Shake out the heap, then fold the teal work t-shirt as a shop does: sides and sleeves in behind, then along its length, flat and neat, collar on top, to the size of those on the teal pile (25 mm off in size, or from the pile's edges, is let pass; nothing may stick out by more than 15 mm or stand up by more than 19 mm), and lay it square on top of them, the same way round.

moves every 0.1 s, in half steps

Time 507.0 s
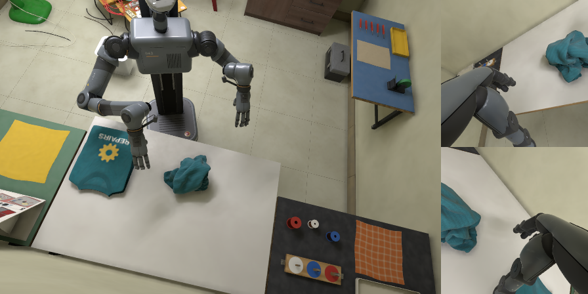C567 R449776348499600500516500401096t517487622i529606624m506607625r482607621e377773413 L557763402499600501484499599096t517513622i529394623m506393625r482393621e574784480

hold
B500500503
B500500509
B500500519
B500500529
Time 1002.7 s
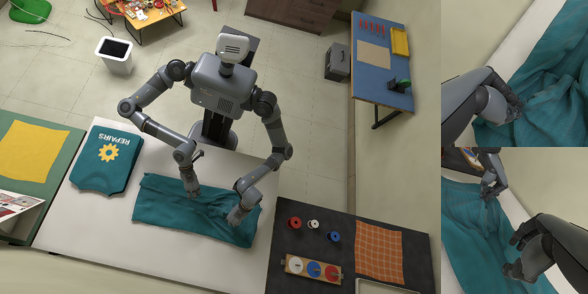C567 R508799315504599490533489406034t517521623i526573624m506572624r485573621e428764400 L556812285505600507558492581000t515462624i524450625m506451625r487453621e623789367

L506470519
L507470521502502499500
L506476519502502499500
L504486514502502499500
L502494508
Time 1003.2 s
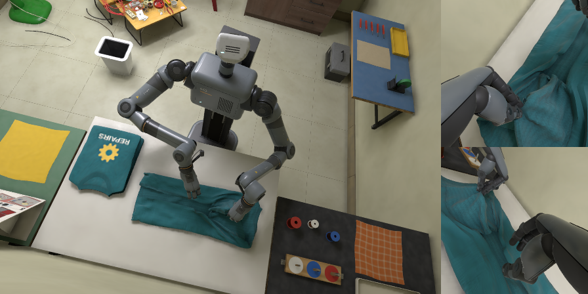C567 R508799315504599490533489406034t517521623i526573624m506572624r485573621e428764400 L557806290506600508559490580000t515462624i524450625m506451625r487453621e625788367

hold
hold
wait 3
L503492510502504499500
L505486520503508498500
L509482532502512496500
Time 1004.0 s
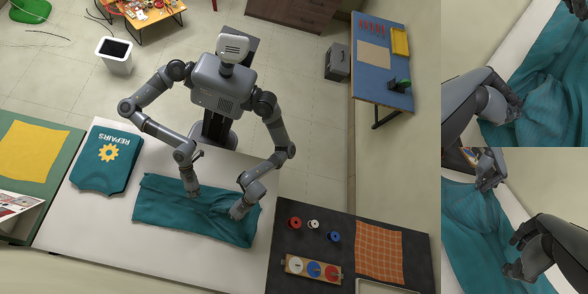C567 R508799315504599490533489406034t517521623i526573624m506572624r485573621e428764400 L558805292507599509561489578000t515462624i524450625m506451625r487453621e626787368

L510480538502514496500
L512480541504514495500
L512486541504514495500
L513490539505516497500
L512496541505516497500
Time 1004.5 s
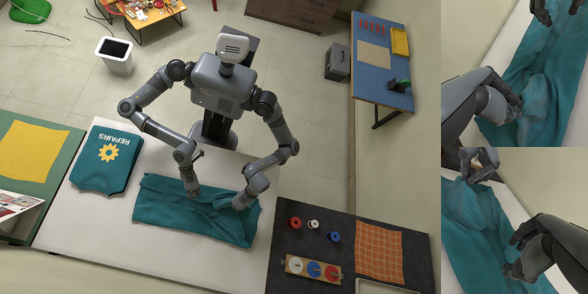C567 R508799315504599490533489406034t517521623i526573624m506572624r485573621e428764400 L562801303512599511571484568000t515462624i524450625m506451625r487453621e631785371

L515500542502516499500
L516506544500516500500
L516510544499516503500
L516514544499516503500
L515518542498516501500e513510548
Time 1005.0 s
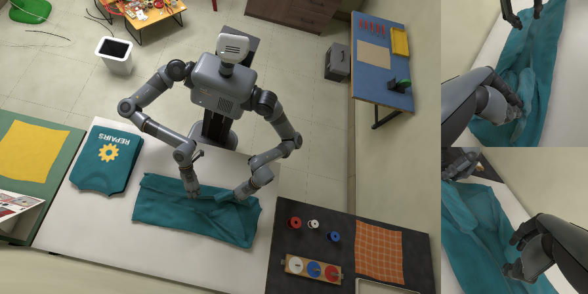C567 R508799315504599490533489406034t517521623i526573624m506572624r485573621e428764400 L566802315512599509581485557000t515462624i524450625m506451625r487453621e637786382

L514520540498516501500
L515520538499516503500
L515522535499516505500
L514526533496516509500
L513530531497516511500
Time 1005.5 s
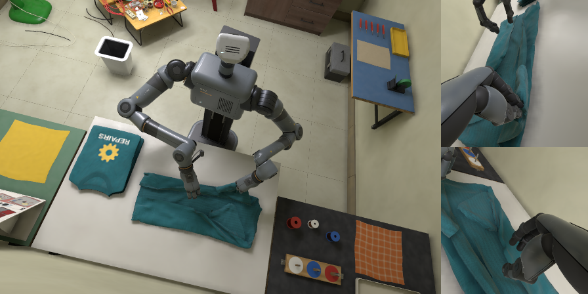C567 R508799315504599490533489406034t517521623i526573624m506572624r485573621e428764400 L570809325509600504589490544000t515461624i524450625m506451625r487453621e640788397

L512536530497516511500
L510536526494514510500
L509530520495512507500
L506522515499508505500
L504512507499504503500
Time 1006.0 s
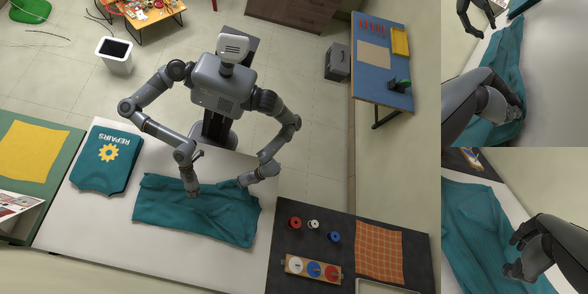C567 R508799315504599490533489406034t517521623i526573624m506572624r485573621e428764400 L573816331501600500594499534000t515461624i524450625m506451625r487453621e641789410

hold
hold
hold
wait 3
R513502495500498500500t500499500i500501500m500501500r500501500
R526504490500494500500
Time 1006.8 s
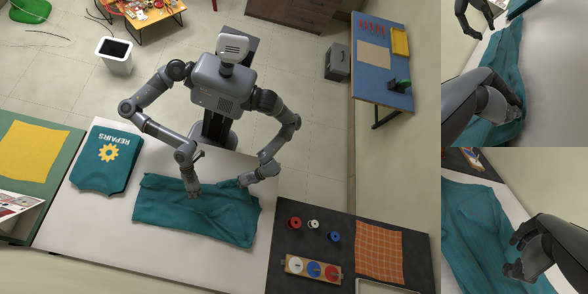C567 R510799314504599490534489407035t517521623i526573624m506573624r485573621e429764399 L573817331500600500594500533000t515461624i524450625m506451625r487453621e641789410

R540508482500492500500
R549512477500490500500
R552514475499488498500
R551516476497488499500
R549518477497490499500
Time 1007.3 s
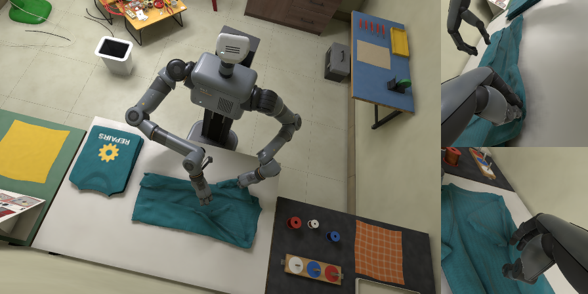C567 R522803309505599490543489410036t517521623i526573624m506573624r485574621e438766391 L573817331500600500594500533000t515461624i524450625m506451625r487453621e641789410

R549518477499490498500e534498471
R546520476500490500500
R545520474498490501500
R544526477499490498500
R543528475499490498500
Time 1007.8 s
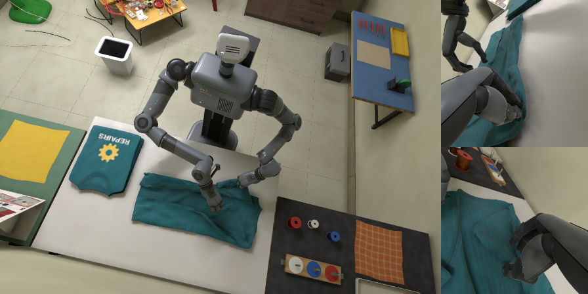C567 R536809301506599490552488415036t517521623i526573624m506573624r485574621e448766384 L573817331500600500594500533000t515461624i524450625m506451625r487453621e641789410

R541530474500490500500
R539532475500490500500
R531526482497492499500
R521518488
R509508495
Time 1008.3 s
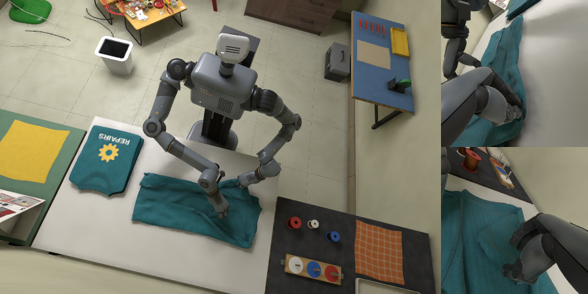C567 R544816296507599490557488419036t517521623i526573624m506573624r485574621e458768379 L573817331500600500594500533000t515461624i524450625m506451625r487453621e641789410

R502502499
R500500500500500500500
hold
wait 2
R498502501
R497506499
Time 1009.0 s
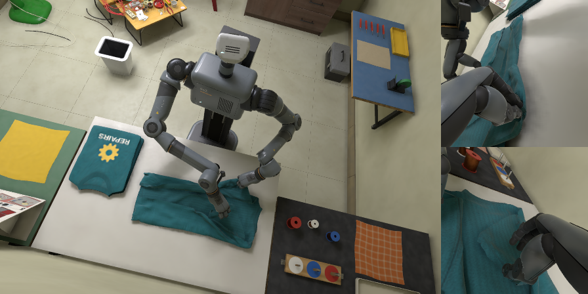C567 R544816296507599490557488419036t517521623i526573624m506573624r485574621e459768379 L573817331500600500594500533000t515461624i524450625m506451625r487453621e641789410

R499510498
R500512500
R501512502
R500510500
R498510501
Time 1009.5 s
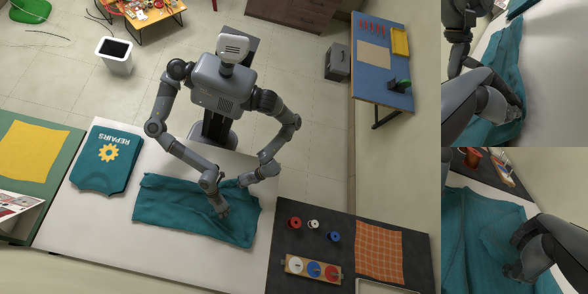C567 R544819296507599490557488419036t517521623i526573624m506573624r485574621e459769380 L573817331500600500594500533000t515461624i524450625m506451625r487453621e641789410

R498512501
R500512500
R502510499
R501510502
R501512502
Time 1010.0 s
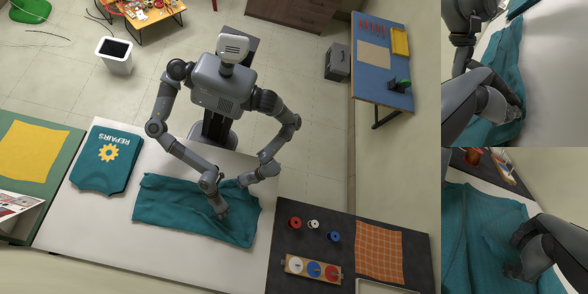C567 R544823296507599490557488419036t517521623i526573624m506573624r485574621e460771380 L573817331500600500594500533000t515461624i524450625m506451625r487453621e641789410

R500512500
R500510500
R500510500
hold
hold
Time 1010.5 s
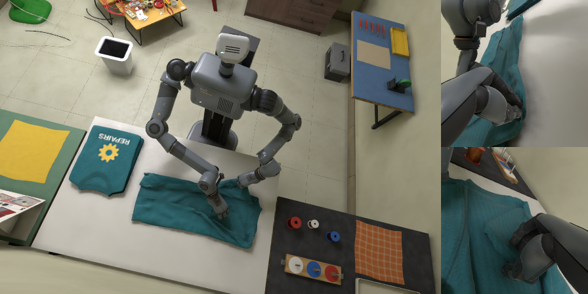C567 R544825296507599490557488419036t517521623i526573624m506573624r485574621e461772381 L573817331500600500594500533000t515461624i524450625m506451625r487453621e641789410

Rr500499500
Rt500504500i500496500m500496500r501494500
R500500500499500498500
Rt500504500i500496500m500496500r501494500
R499500498t500503500i500496500m500496500r501494500
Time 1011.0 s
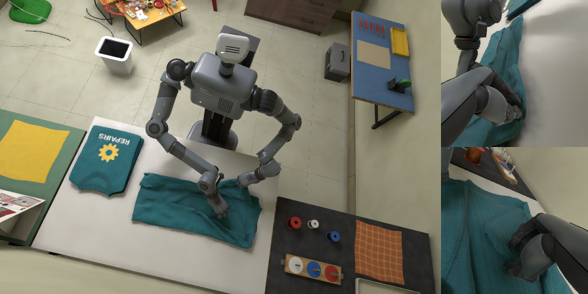C567 R544825296508599490557487419028t517525623i526569624m506569624r486567621e461772381 L573817331500600500594500533000t515461624i524450625m506451625r487453621e641789410

R501500497t500503500i500496500m500496500r501494500
Rt500503500i500496500m500496500r501494499
R502500499t500503500i500496500m500495500r501494499
R502500499t500503500i500496500m500496500r501494500
R502500499t500503500i500496500m500495500
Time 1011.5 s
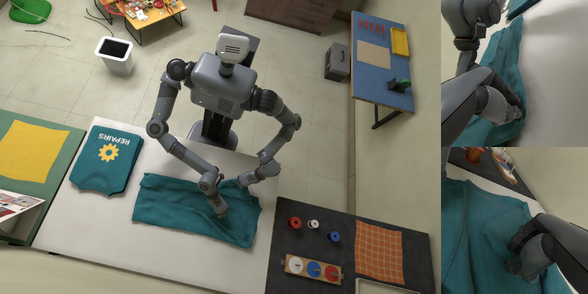C567 R545825295508599490557487419018t517529623i525563624m506563624r486558621e461772381 L573817331500600500594500533000t515461624i524450625m506451625r487453621e641789410

Rt500504500i500496500m500495500r500495500
R501500497t500504500i500496500m500495500r501494500
Rt499504500i500496500m500495500r500494500
R502500499t499504500i500496500m500495500r501494500
Rt500504500i500495500m500495500
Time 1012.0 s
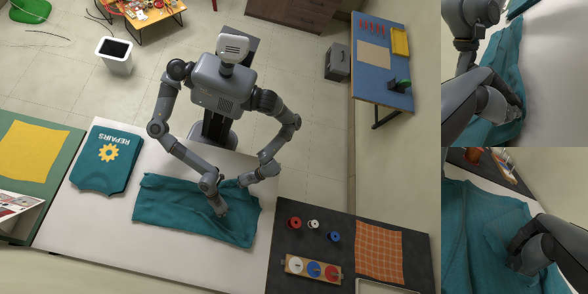C567 R545825295508599490557487419005t517534623i524557625m506555625r487550621e462772380 L573817331500600500594500533000t515461624i524450625m506451625r487453621e641789410

Rt500504500i500495500m500495500
Rt500504500i500495500m500495500
Rt500505500i500495500m500495500
Rt500505500i500495499
Rt500506500i500495499
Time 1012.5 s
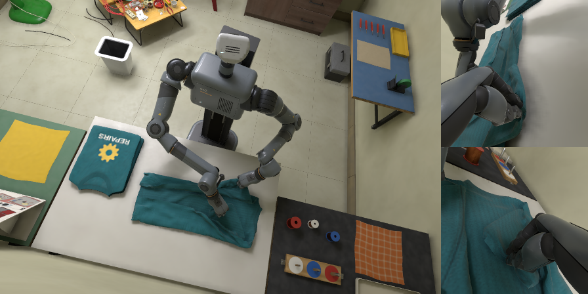C567 R545825295507599490557487419000t517538624i524551625m506549626r487547621e462772380 L573817331500600500594500533000t515461624i524450625m506451625r487453621e641789410

Rt500508500
Rt502518493i499491496m500493496
Rt505533484i498482492m500489494
Rt508543473i498475486m500486491
Rt508540475i498474486
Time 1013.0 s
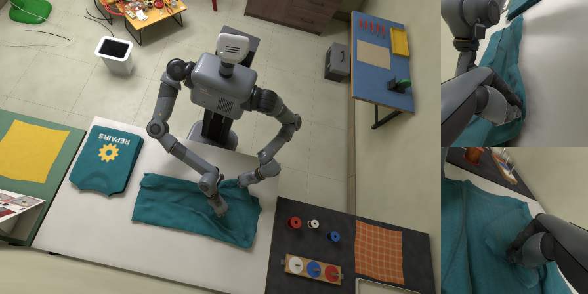C567 R545825295507599490557487419000t515545623i524550625m506548625r487547621e462772380 L573817331500600500594500533000t515461624i524450625m506451625r487453621e641789410

Rt508538476m500487492
hold
R500498500
R499492503
R499486505
R501482509
R501486513
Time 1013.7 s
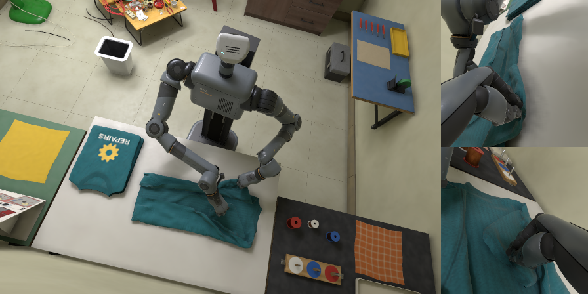C567 R545823295507599490557487419000t515546623i524550625m506548625r487547621e461771381 L573817331500600500594500533000t515461624i524450625m506451625r487453621e641789410

R500492516t508537477i498474486
R499496519e486496504
R500496521e484496504
R498498520t502497501i500501500m500503500r500504500e488502507
R500500516e492506507
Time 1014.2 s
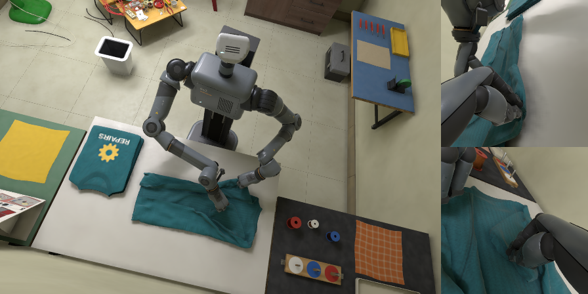C567 R545822301507599490557487419000t516544623i524551625m506549625r487548621e457772382 L573817331500600500594500533000t515461624i524450625m506451625r487453621e641789410

R502500511
Rt501503499i500497499
Rt501508497i500494498m500499499
Rt501507498i500495498
Rt501504498i500496498m500499499
Rt501502499i500498499m500501500
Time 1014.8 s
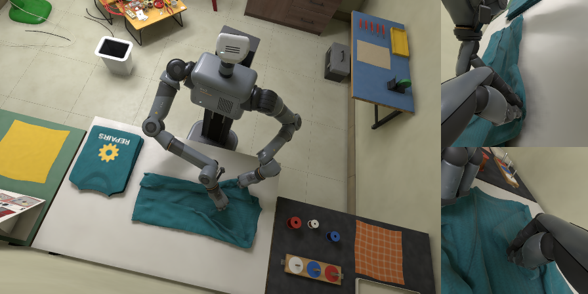C567 R545822302507599490557487419000t516543623i524552625m506550624r487551621e456772383 L573817331500600500594500533000t515461624i524450625m506451625r487453621e641789410

Rt500500499i500499499
Rt500502499i500498499
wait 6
Rt500502499i500498500
hold
hold
hold
Rt500502499i500499499
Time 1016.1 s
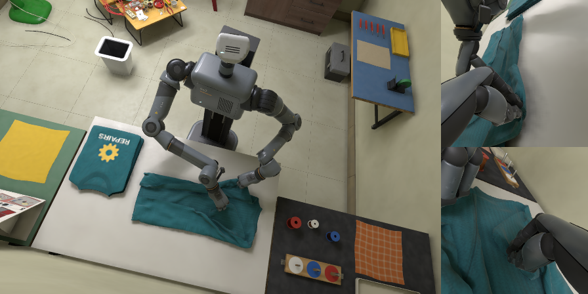C567 R545822302508599490557487419000t516542623i524553625m506551624r487551621e456772383 L573817331500600500594500533000t515461624i524450625m506451625r487453621e641789410

hold
hold
hold
hold
Rt500501499
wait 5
Rt500502500
hold
hold
hold
hold
R497498499
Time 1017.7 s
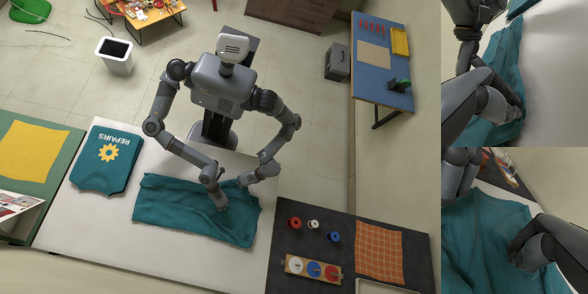C567 R545822302507599490557487419000t516542622i524553625m506551624r487551621e456772383 L573817331500600500594500533000t515461624i524450625m506451625r487453621e641789410

R495498496503500501500t500498500i500502501m500503501r500504500
R496496493503502501500t500487501i501513502m500511501r499509500
R497496490501504502500t500477501i502519501m500524502r498520501
R497498490501504502500t500478500i502520499m500517499r499515500
R498498489t500487500i501512499m500512499r499509499
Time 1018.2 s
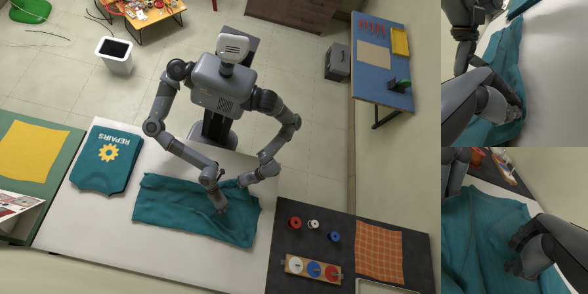C567 R544821300506599491556489418032t516523623i526571626m506571626r486568622e457771382 L573817331500600500594500533000t515461624i524450625m506451625r487453621e641789410

R499500491r499507499
R499502491i500501500
R499504491
R501504490t501501500
R500502493i500499499
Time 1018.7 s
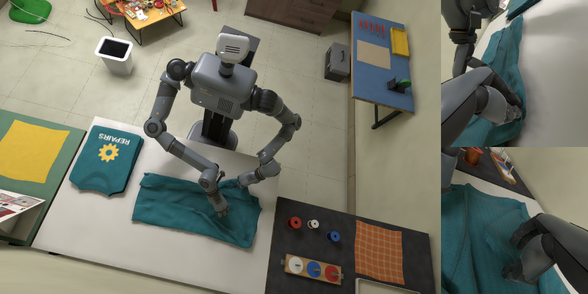C567 R544821298506599491556489418042t516517623i526576625m506575625r485575621e459770381 L573817331500600500594500533000t515461624i524450625m506451625r487453621e641789410

R500502496501502502500
hold
R502500499500500500500
hold
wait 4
R500502500
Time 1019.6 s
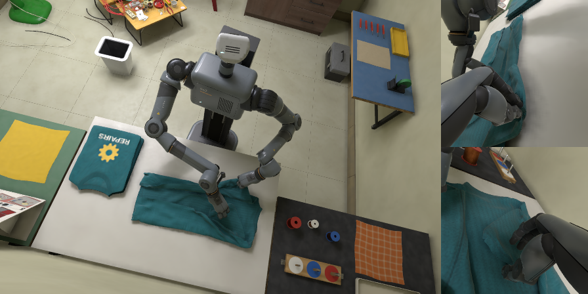C567 R544822297506599492555490417040t517518623i526575624m506575625r485575621e460770380 L573817331500600500594500533000t515461624i524450625m506451625r487453621e641789410

R500504500
R500506500
R498506501
R498506501
R500506500
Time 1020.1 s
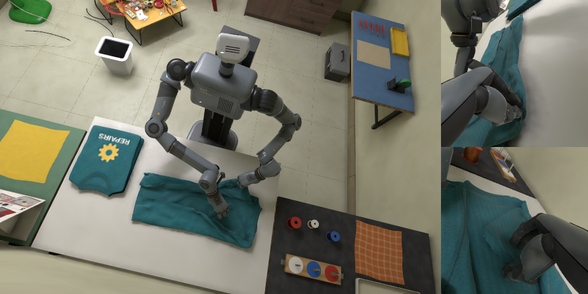C567 R544823297506599492555490417040t517518623i526575624m506575625r485575621e460771380 L573817331500600500594500533000t515461624i524450625m506451625r487453621e641789410

R500506500
R500506500
R500506500
R501504502
R500504500
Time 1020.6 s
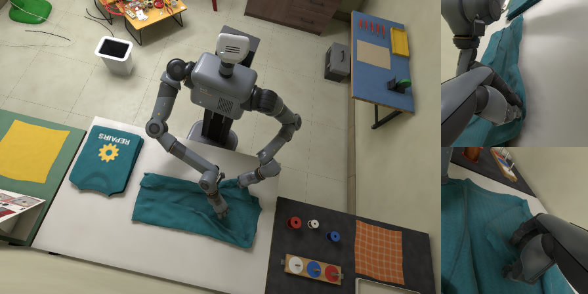C567 R544825297506599492555490417040t517518623i526575624m506575625r485575621e461771381 L573817331500600500594500533000t515461624i524450625m506451625r487453621e641789410

R500506500
R500506500
R500506500
R500506500
R500506500
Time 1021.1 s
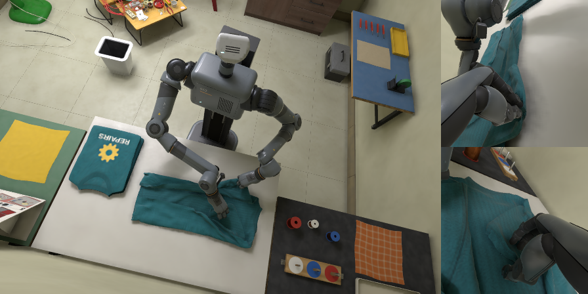C567 R544826297506599492555490417040t517518623i526575624m506575625r485575621e461772381 L573817331500600500594500533000t515461624i524450625m506451625r487453621e641789410

R500500500
hold
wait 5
Rt501500501
hold
hold
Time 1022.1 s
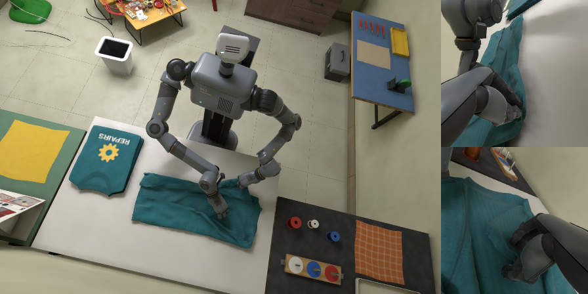C567 R544826297506599492555490417040t517519624i526575624m506575625r485575621e461772381 L573817331500600500594500533000t515461624i524450625m506451625r487453621e641789410

hold
hold
hold
hold
hold
Rt500500499
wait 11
Rt500499501
hold
hold
hold
hold
hold
hold
hold
Rt500499500
hold
Rt500499499
hold
hold
hold
hold
R500500500497502499500t500501501i500499501m500497500r500498500
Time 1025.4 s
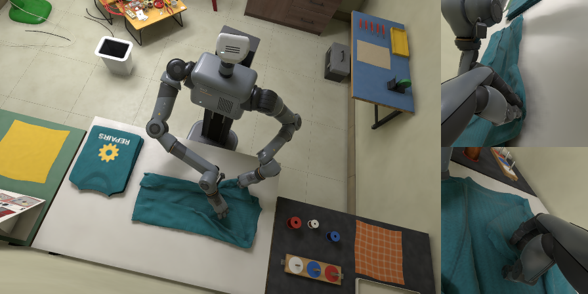C567 R544826296506599491555490417040t517518623i526575624m506575625r485575621e461772381 L573817331500600500594500533000t515461624i524450625m506451625r487453621e641789410

R500500500496502498500t500504501i500496501m500495500r500495500
R502500499i500495500m500495500
R501500497497500499500t500505500i499493500m500494500r500495500
R501500497497500499500t500505500i499493500m500494500r500495500
R501502497496500498500t500505500i499494500m500494500r500495500
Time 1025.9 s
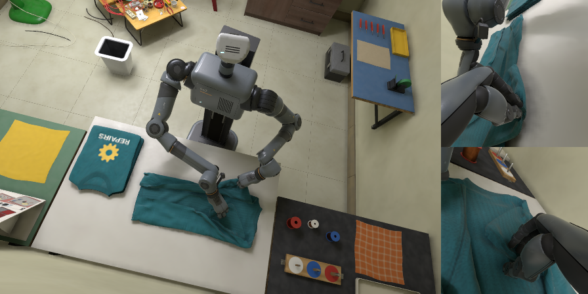C567 R544826296507599489554487417027t517523624i525567625m506567625r486568621e461773382 L573817331500600500594500533000t515461624i524450625m506451625r487453621e641789410

R501502497t500505500i499493500m500494500r500495500
R501502497497500499500t500505500i499493500m500494500r500495500
R502502496497500499500t500506500i499493500m500494500r500495500
R503500498498500497500t500506499i499493499m500494499r500495500
R502500499498500497500t500506499i499492499m500494499r500495500
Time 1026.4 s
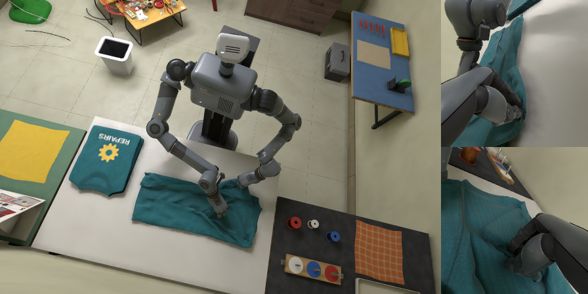C567 R545826295509599487554484417010t517531624i524557625m506558625r486560621e461774382 L573817331500600500594500533000t515461624i524450625m506451625r487453621e641789410

R501500497497500499500t500506500i499493500m500494500r500495500
R501500497497500499500i499494499m500495500r500495500
Rt500505500i500495499m500495500r500495500
R502500499499500498500t501508499m500494499r500495500
Rt501512497i499494498m500496498r501493500
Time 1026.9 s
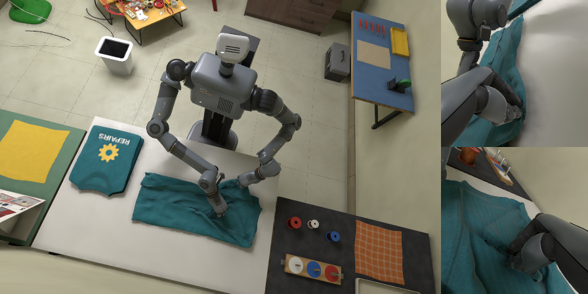C567 R545826295510598485554482418002t516533625i524552625m506552626r487552621e461775383 L573817331500600500594500533000t515461624i524450625m506451625r487453621e641789410

R500502500t504529489i499484493m500492495
Rt506542479i498475488m500487493
Rt507545475i498473486m500486492
hold
Rm500485492
hold
Ri498474486m500484491
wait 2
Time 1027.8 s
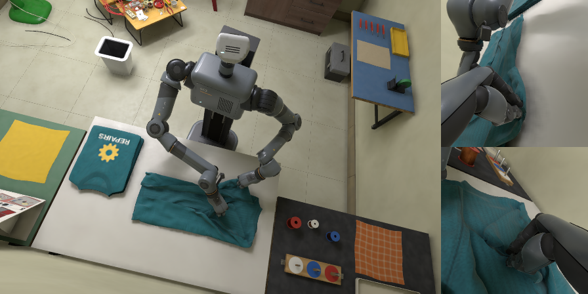C567 R545826295510598485554482418000t515535624i524550625m506553626r487548621e461775383 L573817331500600500594500533000t515461624i524450625m506451625r487453621e641789410

R500496500
R498492501
R498488504
R499486505
R498486508
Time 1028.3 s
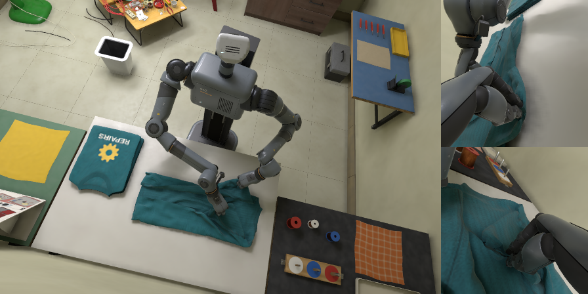C567 R545823296510598485554482418000t515535624i524550625m506553626r487548621e460775383 L573817331500600500594500533000t515461624i524450625m506451625r487453621e641789410

R497488511
R498492513
R497494515
R496496514
R499498510
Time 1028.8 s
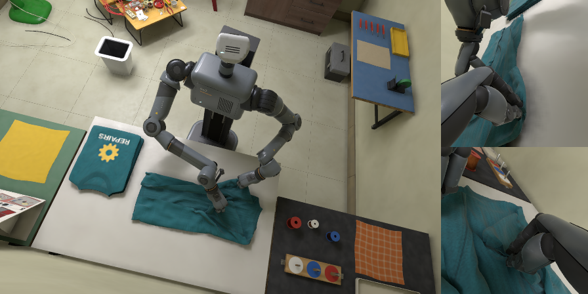C567 R544822299510598485554482418000t515535624i524550625m506553626r487548621e457775384 L573817331500600500594500533000t515461624i524450625m506451625r487453621e641789410

hold
R499500503
hold
hold
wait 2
R500502496
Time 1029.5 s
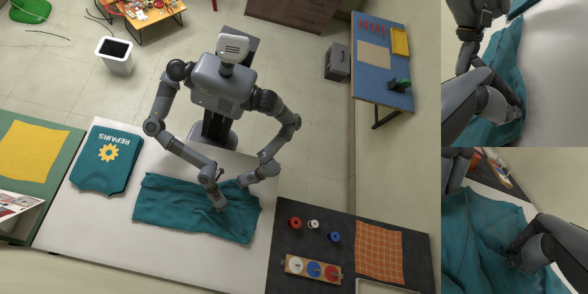C567 R544822300510598485554482418000t515535624i524550625m506553626r487548621e457775385 L573817331500600500594500533000t515461624i524450625m506451625r487453621e641789410

R501504490
R502508487
R502510487
R503514489
R504514491
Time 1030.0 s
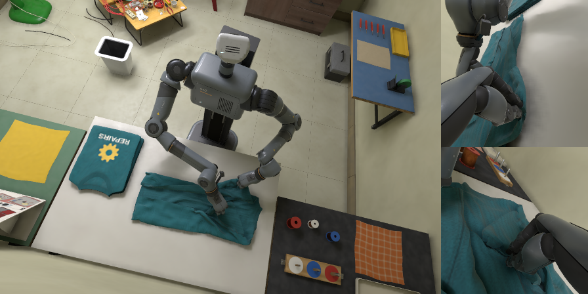C567 R545825296510598485554482418000t515535624i524550625m506553626r487548621e459775383 L573817331500600500594500533000t515461624i524450625m506451625r487453621e641789410

R503512494498500501500
R501508495
R501506497
R500502500
hold
hold
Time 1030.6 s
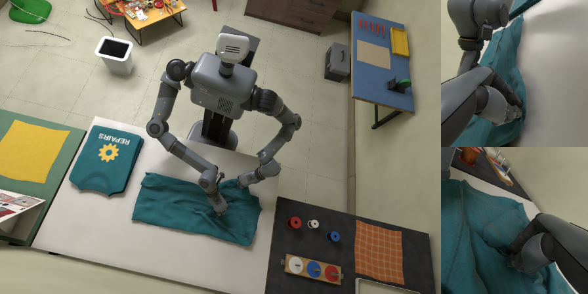C567 R545826295510598485554482418000t515535624i524550625m506553626r487548621e461776383 L573817331500600500594500533000t515461624i524450625m506451625r487453621e641789410

R498502501503500501500t508544476r500500499
R497504502t505531485i499486493m500493495r499506501
R497504502503500501500t502505497i501507500m500510499r499517501
R496502505503500501500t501485500i502520501m500522500r498528502
R496502505503500501500t501480500i502523499m500519499r498520500
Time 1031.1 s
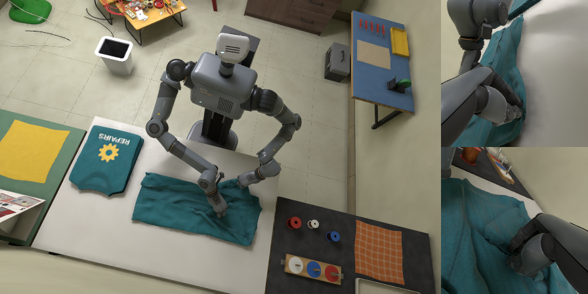C567 R544826296509599487554484417018t517531623i525563625m506568625r485570623e460775383 L573817331500600500594500533000t515461624i524450625m506451625r487453621e641789410

R498500504504500502500t501480500i502521498m500513499r499510498
R498502504t500485499i501509499m500504499
R498502504t500490499i500501500m500501500
R498502504503500501500t500493500i500498501
R498502504t500499501i500501500r500499500
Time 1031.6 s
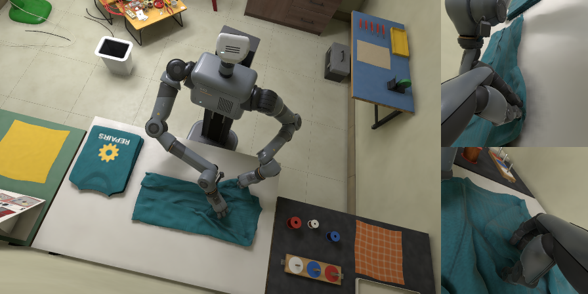C567 R544826297508599489554487417044t517515622i526575624m506575624r485575621e460774383 L573817331500600500594500533000t515461624i524450625m506451625r487453621e641789410

R498502504501500502500t500511500i500498500m500498500r500497500
R499502505502500503500t501521498i499493499m500496499
R498502504t502527494i499487498m500494498
R499500503503498501500t501517496i499491498m500494499r500497500
Rt500504500i500496500r500495500
